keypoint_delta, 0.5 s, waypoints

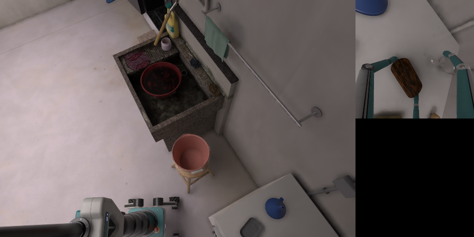R 451 1336 -194, 57 82 2, 44 -29 -85, 151, tips 0 -63 203, 83 48 200, -72 47 200. Base. Camera 2230, -8 90 42, 100 9 0

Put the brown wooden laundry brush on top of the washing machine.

R466411492499501506503498495t500493500i500500500m496502500 B500500500
